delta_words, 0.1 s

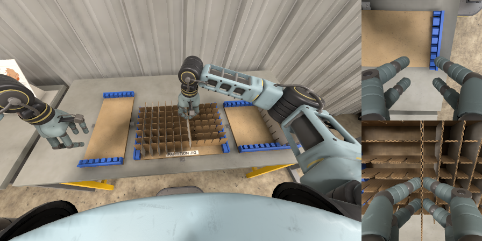R 32 457 331, 0 100 0, -100 0 -9, 0, tips 18 -6 130, 19 7 130, -19 7 131, -19 -7 130. L -374 412 191, 0 100 0, 9 0 -100, 34, tips 19 25 131, 19 -25 131, -19 -25 131, -19 25 131. Base. Head -4 57. Camera 593, 0 84 54, 100 0 0

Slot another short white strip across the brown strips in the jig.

R down 32 tipaway 0t500511494i500483491m500481490r500517491 L right 0 tipaway 0t500500500i500500500m500500500r500500500 B500500500
